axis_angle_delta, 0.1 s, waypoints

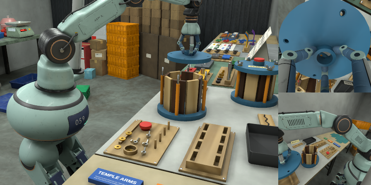R 387 523 227, 0 0 -100, 99 -14 0, 43, tips 0 -29 146, 25 15 146, -26 16 146. Base. Camera 698 -905 516, -36 87 -33, 92 38 0

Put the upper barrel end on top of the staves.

position: 1.6 -10.8 4.0; rotation: -0.35 0.53 -0.77 0.1; gripper: 2.9; thumb: 0.0 3.7 -2.2; index: -4.2 -2.5 -3.4; middle: 4.3 -2.5 -3.4
base: 0.0 0.0 0.0
